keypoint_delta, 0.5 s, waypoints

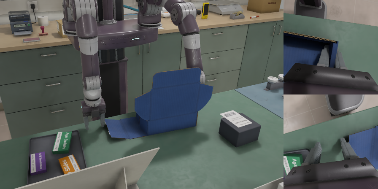R -203 668 986, -5 99 13, 94 0 33, 57. L 207 661 1130, -11 89 44, 94 -5 32, 15. Base. Camera 689, 0 46 89, 100 -1 0

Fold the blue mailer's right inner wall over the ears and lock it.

R551441519502500501502499500 L502508498491494511499494513 B500500500
